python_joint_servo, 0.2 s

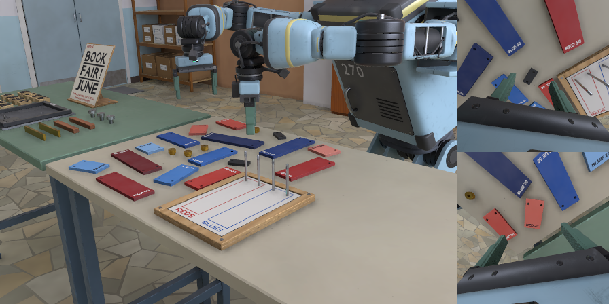R joints 129 49 -104 92 -81 88 -39, 540 -303 128, -1 -1 -100, 99 -16 -1, 110. L joints 120 19 -94 83 94 -88 33, 544 67 107, 1 0 -100, 52 85 0, 68. Torso joints 423. Base. Camera 1081 1047 434, -41 -85 -33, -89 45 -5
right.servo_j([2.259, 0.853, -1.814, 1.610, -1.406, 1.530, -0.677])
right.gripper.move(0.110)
left.servo_j([2.090, 0.327, -1.635, 1.455, 1.648, -1.542, 0.577])
left.gripper.move(0.068)
torso.move(0.423)
base.move(0.000, 0.000, 0.000)

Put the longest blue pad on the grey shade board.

right.servo_j([2.263, 0.854, -1.813, 1.611, -1.405, 1.532, -0.677])
left.servo_j([2.094, 0.232, -1.642, 1.454, 1.663, -1.527, 0.504])
torso.move(0.422)
